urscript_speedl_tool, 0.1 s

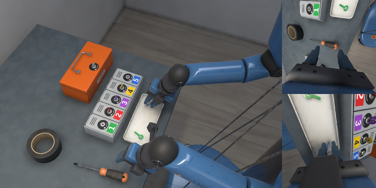R 65 957 587, -38 92 8, -86 -39 33, 20. L -13 860 301, -39 90 17, 85 43 -32, 60. Camera 992, 3 84 55, 100 -3 0

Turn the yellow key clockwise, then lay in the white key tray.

speedl(in_tool([0.001, 0.006, -0.011, 0.04, -0.01, -0.01]), a=5) # right
rq_move(201) # right
speedl(in_tool([0.000, 0.000, 0.000, 0.00, 0.00, 0.00]), a=5) # left
rq_move(92) # left
